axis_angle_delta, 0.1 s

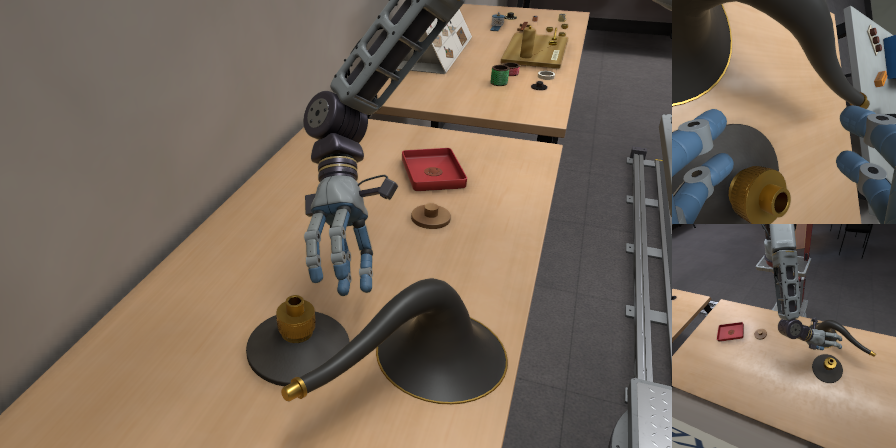R 731 446 135, -30 72 -63, 13 68 72, 80, tips 18 -48 147, 18 48 147, -18 48 146, -18 -48 147. Camera 477 1095 677, 31 -78 -54, -93 -36 -2

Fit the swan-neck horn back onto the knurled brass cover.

position: -0.8 -0.3 0.4; rotation: 0.61 -0.12 0.78 9.6; gripper: 8.0; thumb: 0.0 0.1 0.0; index: 0.0 0.0 0.0; middle: 0.0 0.0 0.0; ring: 0.0 0.0 -0.1
